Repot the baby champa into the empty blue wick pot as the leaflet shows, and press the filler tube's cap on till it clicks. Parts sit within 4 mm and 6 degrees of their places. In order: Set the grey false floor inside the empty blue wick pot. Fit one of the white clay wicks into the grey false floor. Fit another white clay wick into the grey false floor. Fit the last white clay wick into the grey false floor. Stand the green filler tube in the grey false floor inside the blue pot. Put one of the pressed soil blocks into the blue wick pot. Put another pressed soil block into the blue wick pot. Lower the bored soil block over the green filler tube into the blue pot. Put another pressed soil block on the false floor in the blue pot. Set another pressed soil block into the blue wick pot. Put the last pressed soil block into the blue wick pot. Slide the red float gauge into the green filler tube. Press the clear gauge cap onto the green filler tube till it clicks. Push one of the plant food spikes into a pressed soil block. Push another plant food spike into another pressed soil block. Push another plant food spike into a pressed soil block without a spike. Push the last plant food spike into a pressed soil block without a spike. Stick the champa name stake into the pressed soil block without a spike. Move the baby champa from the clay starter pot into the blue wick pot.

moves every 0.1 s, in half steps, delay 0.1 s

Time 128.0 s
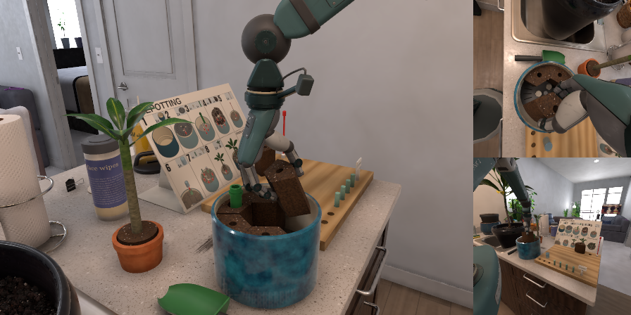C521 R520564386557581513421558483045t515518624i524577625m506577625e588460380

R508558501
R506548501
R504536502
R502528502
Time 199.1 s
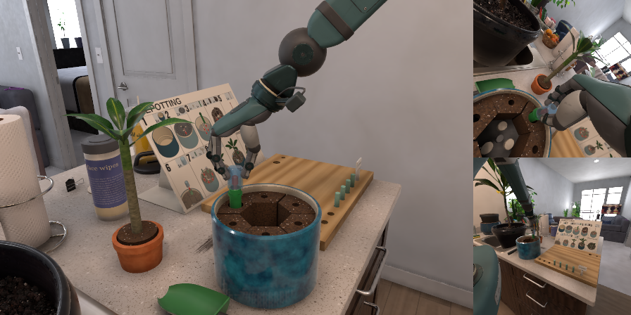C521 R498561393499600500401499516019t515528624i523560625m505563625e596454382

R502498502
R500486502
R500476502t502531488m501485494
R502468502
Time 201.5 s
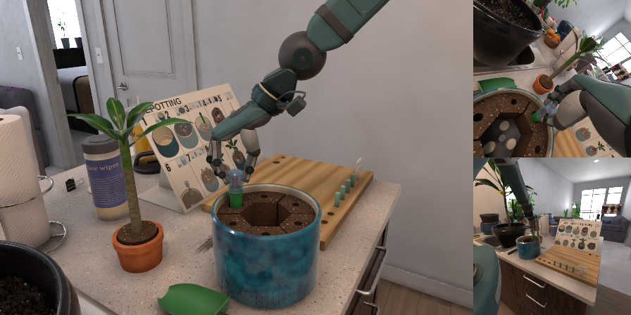C521 R498563393500600500401500515019t514528624i524559626m507564625e595454382

R502514500
R502518500
R502522500
hold
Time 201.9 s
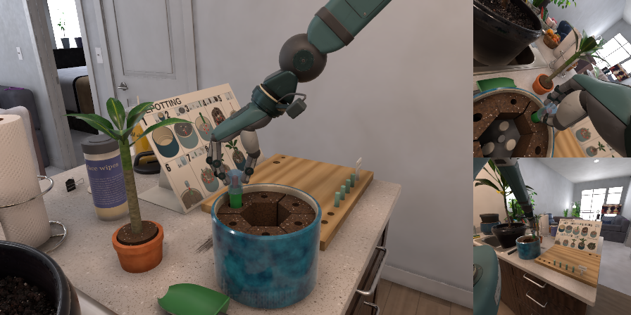C521 R498563393499600500401499515019t514528624i524559625m507564625e595454382

hold
R502510498
R502500498
R502492500
R502488500
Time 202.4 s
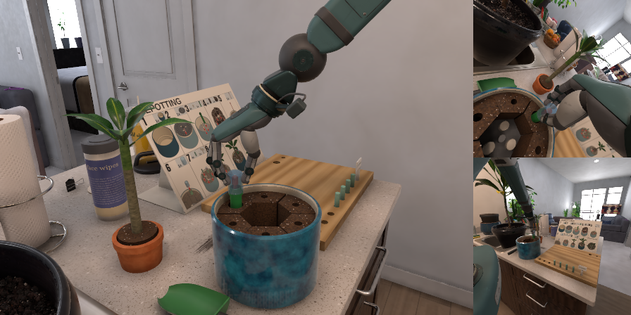C521 R498563393499600500401499515019t514528624i524559625m507564625e595454382

R502488500
hold
hold
hold
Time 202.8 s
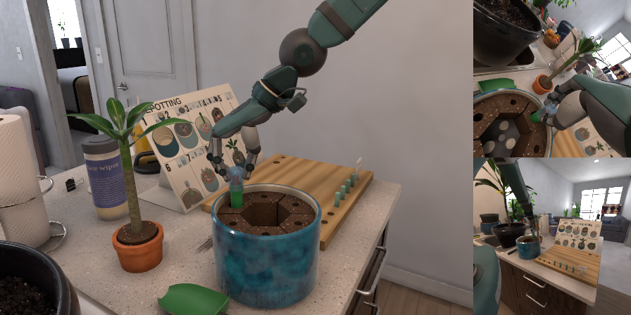C521 R499561393500600500401500515019t514528624i524559625m507564625e596454382

R500504500
R500508500
R498508498
R498508498
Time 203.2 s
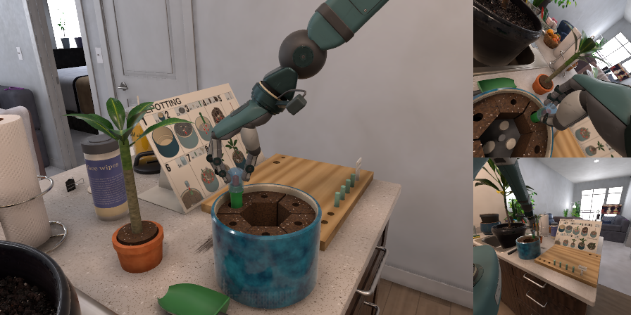C521 R498562393500600500401500515019t514528624i524559625m507564625e595454382

hold
hold
Rt503524492i497488496m499488495
Rt501508498i499496499m500496499
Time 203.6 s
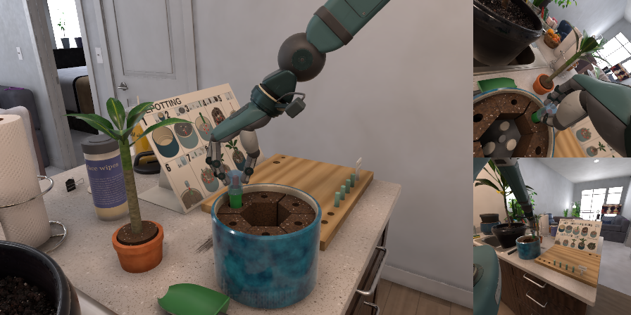C521 R498563392500600500401500515019t514528624i524559626m506564625e595454382

Rt500499500i500501500m500501500
Rt500497500i500503500m500503500
Rt500496500i500505500m500505500
Rt501489499i500516499m500513499
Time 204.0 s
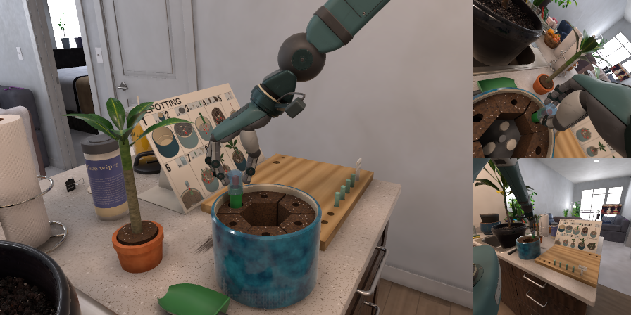C521 R498563392500600500401500515025t514524625i524562626m506566625e595454382

Rt501492500m500510500
Rt501497500i500509500m500505500
hold
Ri499499500m500499500
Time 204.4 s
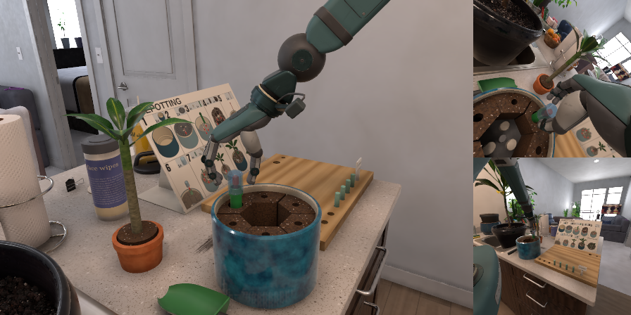C521 R498563392500600500401500515044t515518624i524576626m506576625e595454382

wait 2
R500480500
R505460506500502500500t501508499i500497500m500497499
R525460528496510502500t500503500m500497500
R545474554494520505500t501510498i500495499m500495499
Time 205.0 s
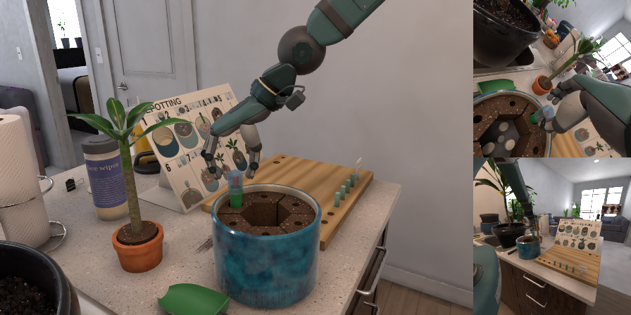C521 R498559393500600500401500515040t515520624i523574625m506575625e597453382

R561498571493528507500t500499500i501500500m500501500
R569524576491532507500m500500501
R573540574491532507500t499496501i500501501
R575544572491532509500
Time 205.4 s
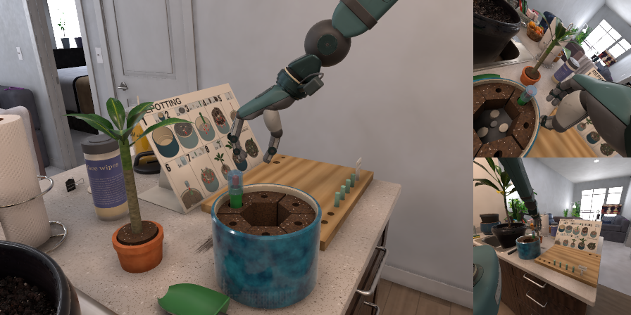C521 R511558406494600494406497534035t516523624i524572625m506573625e605448385

R579546569491532509500
R582548567491532509500
R586548561491534509500
R587550556493534509500
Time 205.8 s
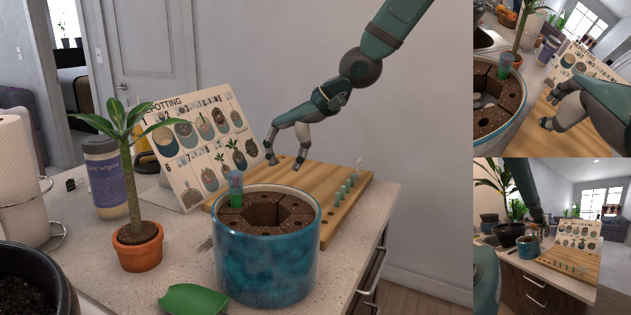C521 R527568420485598490418494557036t515521624i524572626m506572626e608447391

R589550552493532511500
R591552548493534511500
R590552544493534511500
R586552536493532511500
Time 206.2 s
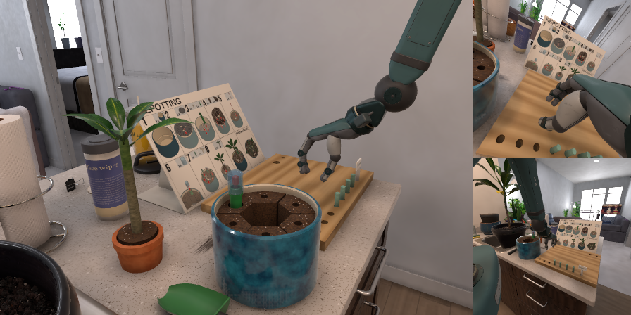C521 R546579430474596489436492576036t515521624i524572626m506572626e608450399

R567544526495524509500
R546534516498516504500
R523518510
R509506505500502500500
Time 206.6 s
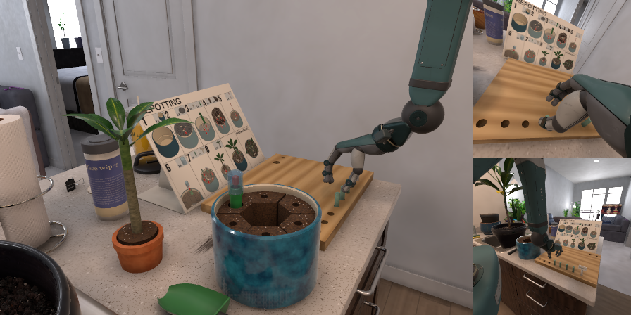C521 R560588435466594491452491587036t515521624i524572626m506572626e605456409

hold
hold
R500512500t500505500i500494500m500494500
R500524500
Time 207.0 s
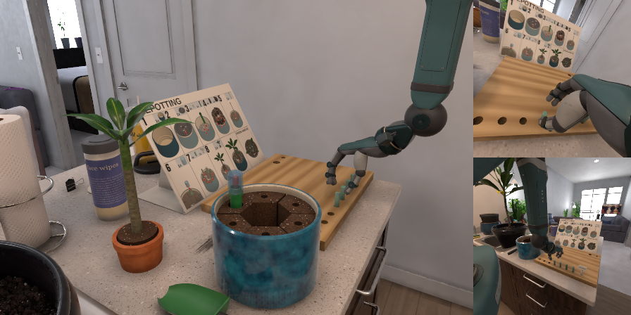C521 R561589436466594491453491588036t515521624i524572626m506572626e605456410

R500530500t500505500i500493499m500494499
R500528500t500504500i500493499m500494499
R500516500t500504500m500495500
Rt500504500i500496500m500496500
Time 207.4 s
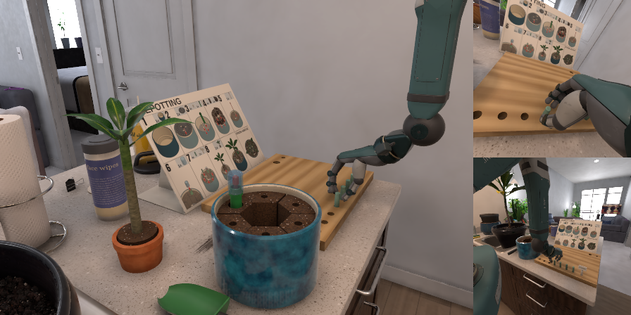C521 R561595436466594491453491588022t515527624i524564625m506565625e600462413

Rt500504500i500496500m500495500
Rt500504500m500495500
Rt500504500i500496500m500496500
Rt500505500
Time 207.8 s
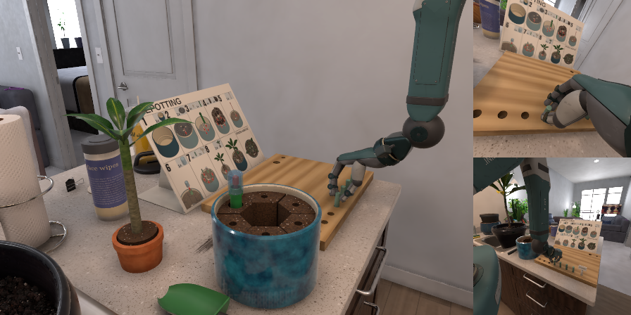C521 R561596436466594491453491588012t515532624i524558625m506558625e600462413

Rt500505500
Rt500503499m500498499
Rt500506498i499497499m500496499
Rt501507497i499496498m500495498
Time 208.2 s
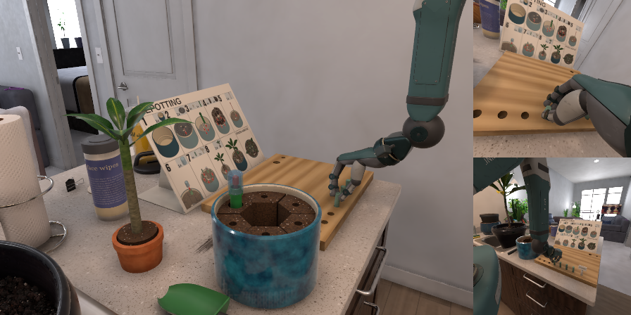C521 R561596436466594491453491588007t515535625i524557625m506557625e600462413

R500498500t501505498m500497499
R500480500i499497499m500497499
R498460500t500505499
R488436495500496500500
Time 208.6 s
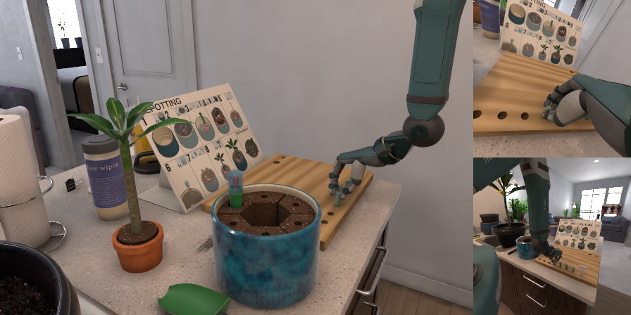C521 R561594436466594491453491588005t515536624i524556625m507555625e601461412

R471420487500492500500
R448426475500488500500
R427440464500482500500
R418450455500480500500
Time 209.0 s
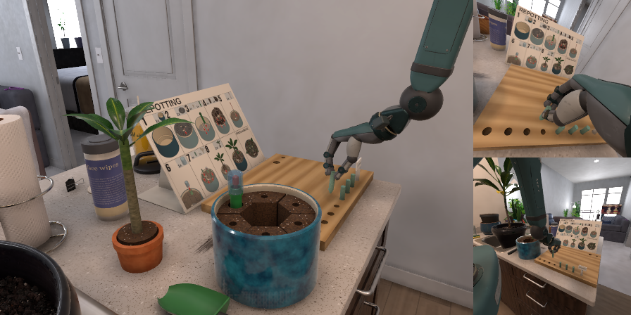C521 R554579433466594489448491585005t515536624i523556625m507555625e610449401

R415452449498480500500t501507498i500496499m499496498
R419452443500480500500t501508498
R422452441500480500500
R424454437500480500500t501508497m500496498
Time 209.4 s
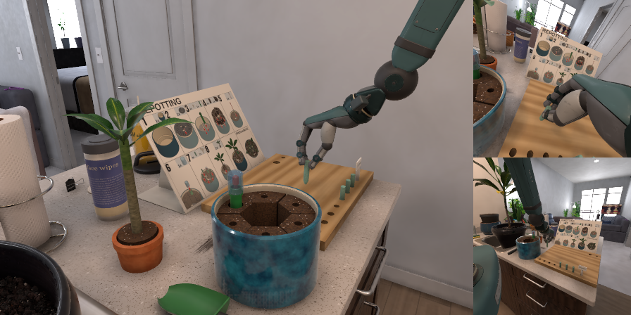C521 R537568423469594484435491576005t515536624i524555625m506555625e612445392

R426456432500480502500i499495498
R431456430500482502500
R433456426498482500500
R437456423500482500500
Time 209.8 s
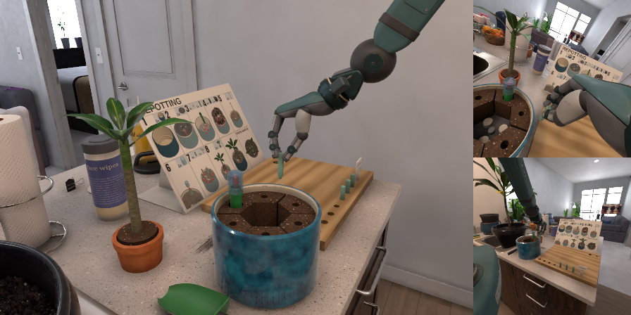C521 R521558409471594480425491565004t515536624i524555625m506555625e612444386

R439458421500482500500
R442458417500482500500
R446462414500482502500
R450480416500482502500
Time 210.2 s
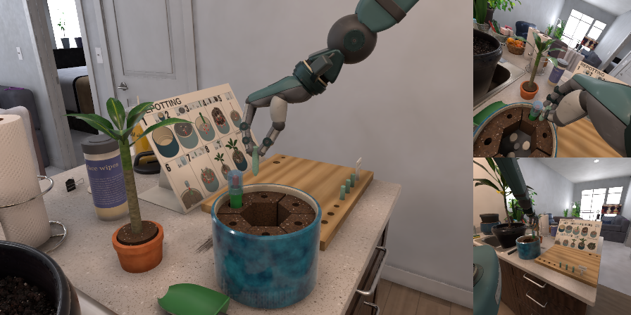C521 R507549393475594476416492554004t515536624i524555625m506555625e611444381

R457508424498484500500
R473550448
R490580477498496502500
R497576494
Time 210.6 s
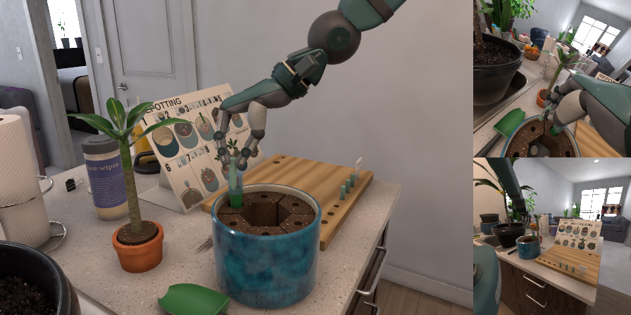C521 R498551378478594473411492545004t515536624i524555625m506555625e604448377

R500554500
R502526500500500500500
R502508500
hold
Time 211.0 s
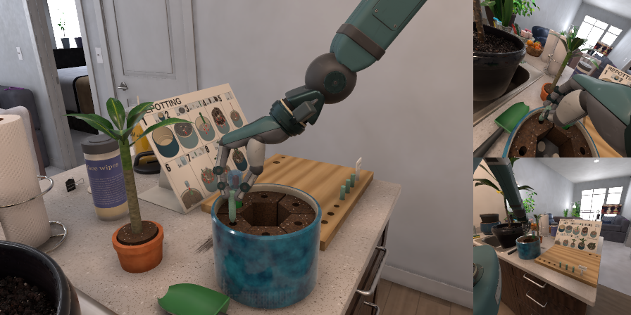C521 R498563377477594473411491544004t515536624i524555625m506555625e596453377

hold
R500498502504496500500
R500498500506494499500
R500498500508492497500
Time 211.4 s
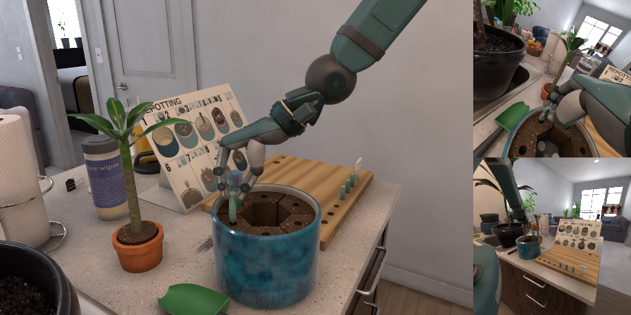C521 R498563377478594474410491543004t515536624i524555625m506555625e596453377

R498502502508492497500
R498510502506494499500
R500518500504496500500
R500524500
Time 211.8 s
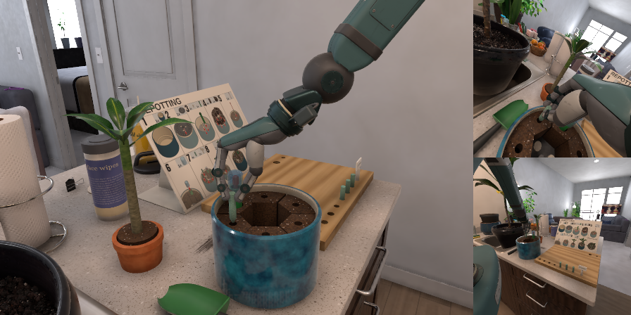C521 R498564377480595478408490538004t515536624i524555625m506555625e596453377

R500528500
R500530502
R500526502
R502516500
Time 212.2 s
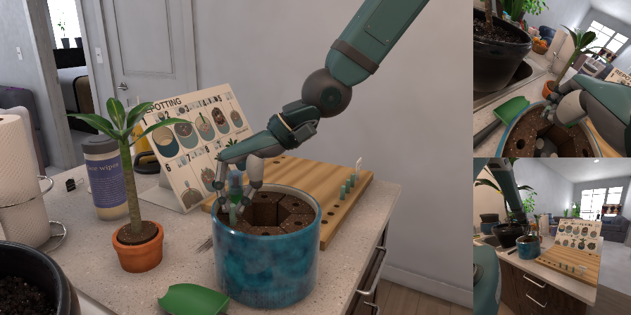C521 R498570377481596478408490537004t515536624i524555625m506555625e592456378

R500504500
hold
hold
Rt501504499i499498499m500498499
